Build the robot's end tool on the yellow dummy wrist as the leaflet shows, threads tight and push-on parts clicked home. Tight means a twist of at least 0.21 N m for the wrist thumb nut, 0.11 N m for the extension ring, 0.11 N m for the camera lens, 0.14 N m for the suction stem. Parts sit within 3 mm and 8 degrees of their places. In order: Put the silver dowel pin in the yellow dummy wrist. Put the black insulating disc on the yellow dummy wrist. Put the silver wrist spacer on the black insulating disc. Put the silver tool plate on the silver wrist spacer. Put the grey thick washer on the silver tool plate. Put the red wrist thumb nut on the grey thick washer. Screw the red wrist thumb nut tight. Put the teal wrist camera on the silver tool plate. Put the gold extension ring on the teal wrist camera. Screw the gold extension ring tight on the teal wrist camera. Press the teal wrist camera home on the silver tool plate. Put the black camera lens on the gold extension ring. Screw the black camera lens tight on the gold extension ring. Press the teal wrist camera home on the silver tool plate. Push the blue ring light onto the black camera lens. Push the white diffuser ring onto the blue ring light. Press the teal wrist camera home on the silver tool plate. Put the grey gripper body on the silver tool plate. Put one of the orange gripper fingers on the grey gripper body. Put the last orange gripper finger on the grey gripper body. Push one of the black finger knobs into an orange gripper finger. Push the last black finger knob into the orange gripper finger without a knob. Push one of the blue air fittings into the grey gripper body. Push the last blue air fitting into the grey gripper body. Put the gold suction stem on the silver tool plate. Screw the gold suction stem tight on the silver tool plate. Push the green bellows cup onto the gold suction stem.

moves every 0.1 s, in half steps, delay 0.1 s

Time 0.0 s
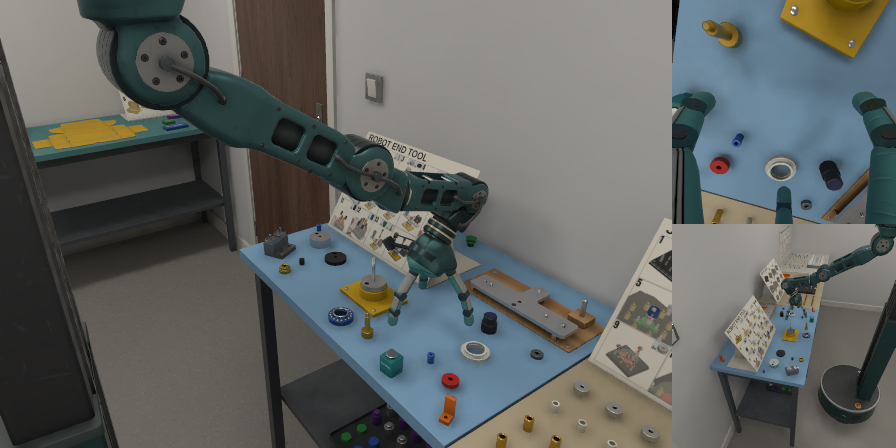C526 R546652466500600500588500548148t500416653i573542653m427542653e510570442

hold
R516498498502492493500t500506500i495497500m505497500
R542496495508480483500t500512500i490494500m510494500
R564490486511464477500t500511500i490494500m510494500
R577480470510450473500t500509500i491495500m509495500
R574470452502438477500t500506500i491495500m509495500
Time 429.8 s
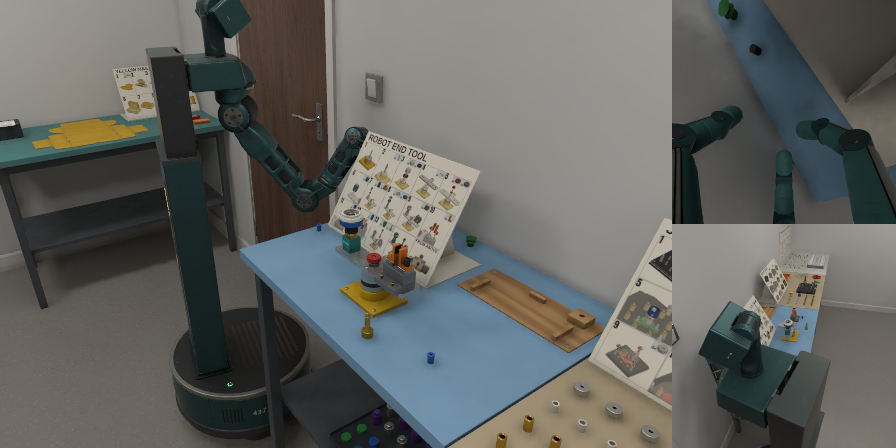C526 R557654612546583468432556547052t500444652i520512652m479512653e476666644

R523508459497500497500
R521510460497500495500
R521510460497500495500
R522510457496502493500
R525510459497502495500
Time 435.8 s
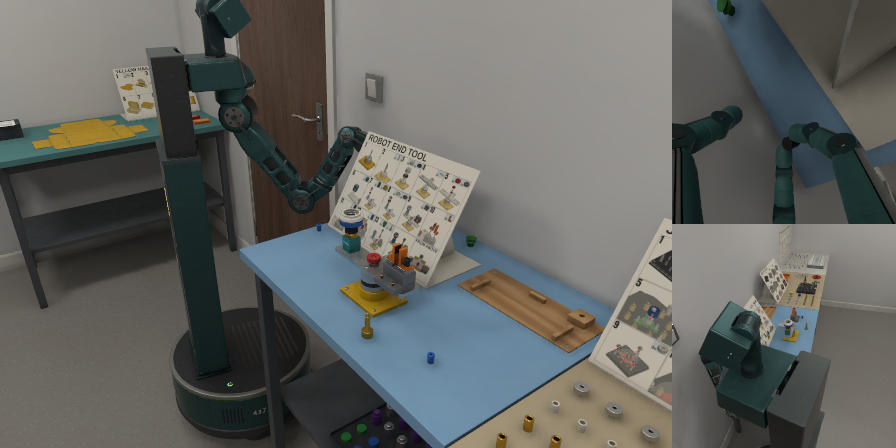C526 R550654621548581466434559546042t500444652i512507653m485509655e470670650

R468502535497502497500
R467502533497502497500
R467500533
R467498533497500497500
R464496530
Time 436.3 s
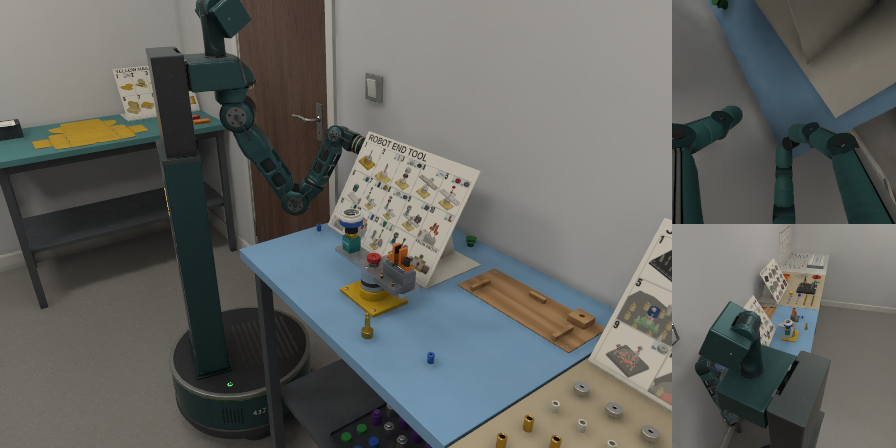C526 R540654631551577463437563545042t500444652i512507653m485509655e463675656

R464496528497500497500
R467494525
R481498515
R495500505
R500500500
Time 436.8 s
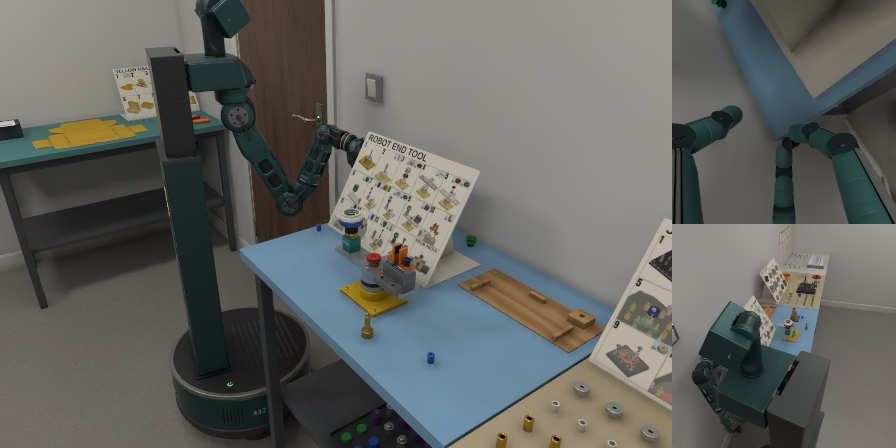C526 R534653635552576462438564544042t500444652i512507653m485509655e459676658

hold
hold
hold
R478512485
R455520470502504500500
R445496469506516499500
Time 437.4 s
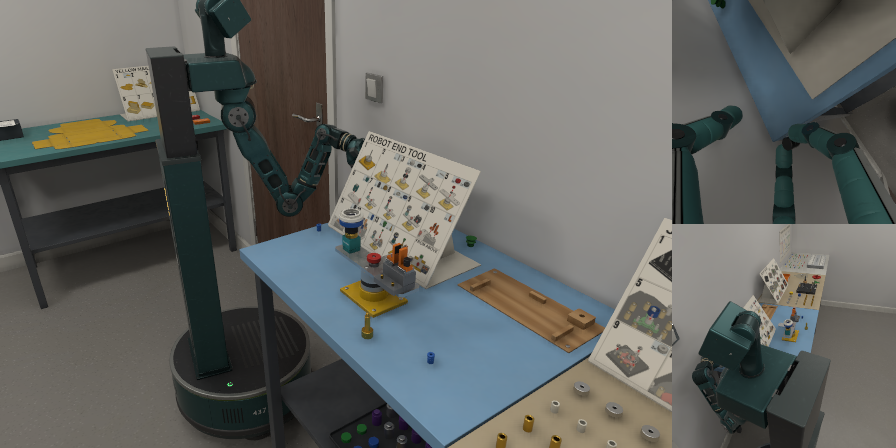C526 R531655633552577462438564545042t500444652i512507653m485509655e454678657

R442464476514532498500
R440456484520550499500
R439464489522564498500
R438470491522572497500
R438474491519572493500
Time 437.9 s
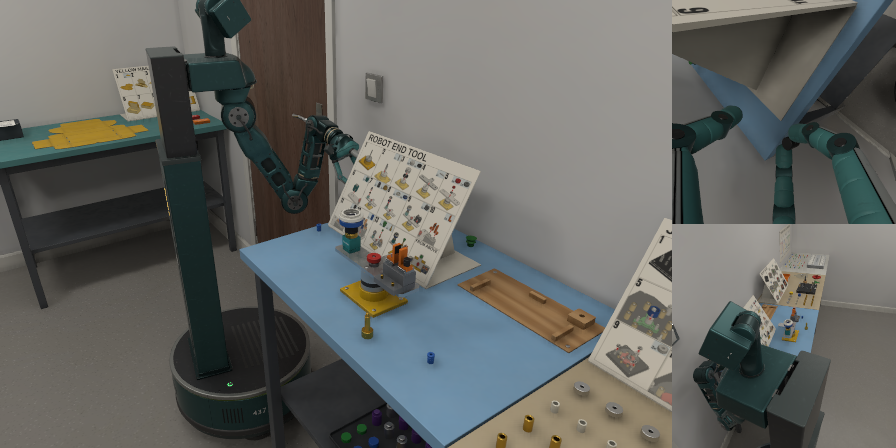C526 R512646627535582455471555578042t500444652i512507653m485509655e468671662

R436474492515572492500
R435474490511574493500
R436472477504576493500
R436472460500572492500
R448478433497554495500
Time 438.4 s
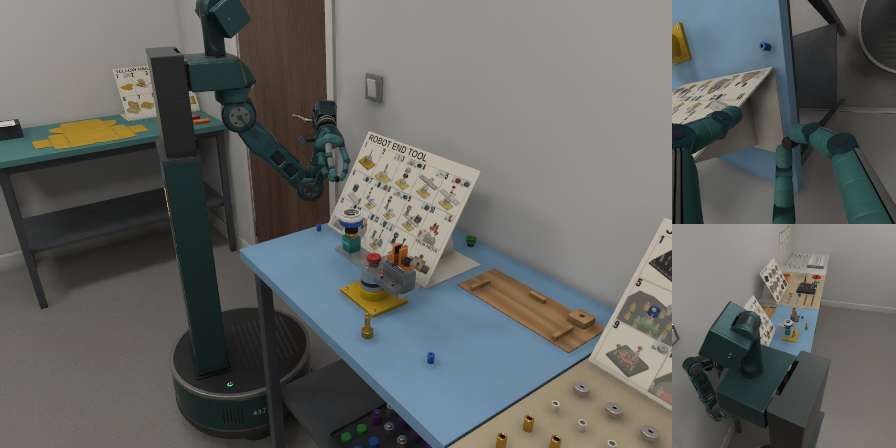C526 R494639621509584446531549582042t500444652i512507653m485509655e479663663

R464486406492534500500
R483494391491508506500
R498498387492488510500
R509502388493474512500
R516506391491468513500
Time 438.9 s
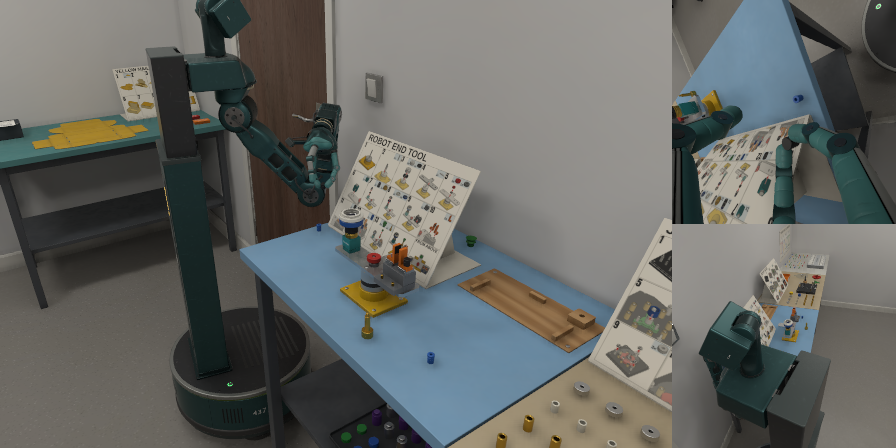C526 R490638592502581441532555577042t500444652i512507653m485509655e477665643

R519508390491464513500
R521508389491464515500
R521512389489464515500
R520518392489464513500
R518536400491466513500
